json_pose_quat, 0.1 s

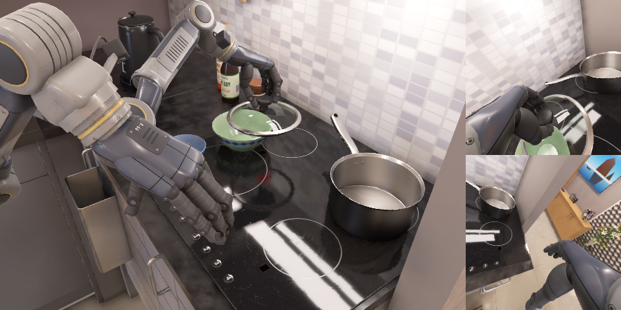R 521 16 249, 0 0 -100, 100 0 0, 96, tips 15 -12 123, 21 106 124, 4 106 125, -13 107 122, -28 104 102. L 564 504 158, 23 -14 -96, -85 -50 -13, 31, tips 16 -23 124, 22 -70 126, 4 -69 126, -12 -62 121, -28 -64 109. Camera 663 -298 576, -18 79 -58, 98 20 -2
{"right": {"position": [0.521, 0.016, 0.249], "rotation": [0.001, 0.707, 0.707, -0.002], "gripper": 0.096, "thumb": [0.015, -0.012, 0.123], "index": [0.021, 0.106, 0.124], "middle": [0.004, 0.106, 0.125], "ring": [-0.013, 0.107, 0.122], "little": [-0.028, 0.104, 0.102]}, "left": {"position": [0.564, 0.504, 0.158], "rotation": [0.003, 0.856, -0.498, 0.137], "gripper": 0.031, "thumb": [0.016, -0.023, 0.124], "index": [0.022, -0.070, 0.126], "middle": [0.004, -0.069, 0.126], "ring": [-0.012, -0.062, 0.121], "little": [-0.028, -0.064, 0.109]}}

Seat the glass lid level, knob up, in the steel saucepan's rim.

{"right": {"rotation": [0.000, 0.707, 0.707, -0.001]}, "left": {"position": [0.609, 0.474, 0.169], "rotation": [-0.001, 0.860, -0.491, 0.141], "gripper": 0.016, "thumb": [0.018, -0.050, 0.116], "index": [0.021, -0.052, 0.121], "middle": [0.004, -0.058, 0.122]}}
